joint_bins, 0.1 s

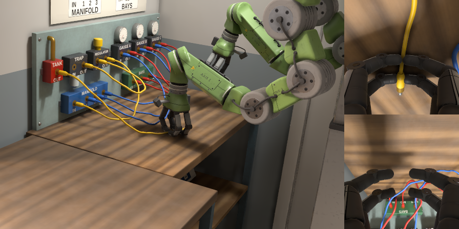R joints 0 -47 86 90 58 -145 -32, 430 -200 139, 31 0 -95, 0 100 0, 23, tips 19 -19 131, 18 19 131, -18 19 130, -18 -19 131. L joints -12 -31 68 72 54 -140 -143, 420 127 -4, 1 0 -100, 87 -48 1, 0, tips 18 9 129, 18 -7 129, -18 -13 128, -18 11 128. Torso joints 699. Base. Camera -221 1525 589, 40 -86 -32, -89 -45 9

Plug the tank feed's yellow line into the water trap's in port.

128 128 128 128 128 128 128 46 128 128 128 128 128 128 128 128 128 128 128 128 129 127 131 127 130 125 129 0 128 128 128 128 128 128 128 128 128 128 128 128 128 128 128 128
